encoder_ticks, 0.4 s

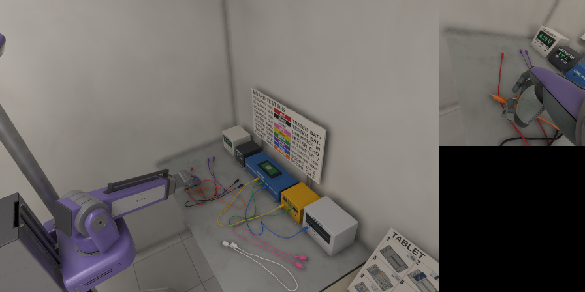R joints -24 64 30 36 -33 -29, 523 307 35, -16 24 -96, 84 54 0, 4, tips 18 31 104, 18 64 105, 6 36 87, -8 31 78, -18 32 70. Torso joints 697. Base. Camera 169 -811 1098, 38 73 -57, 84 -53 -12
1777,2776,30,2461,1669,1721,4,18,31,104,18,64,105,6,36,87,-8,31,78,-18,32,70,697,0,0,2048

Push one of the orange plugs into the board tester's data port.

1729,2744,34,2362,1739,1813,6,18,30,104,18,65,105,6,36,86,-8,31,77,-17,32,70,697,0,0,2048
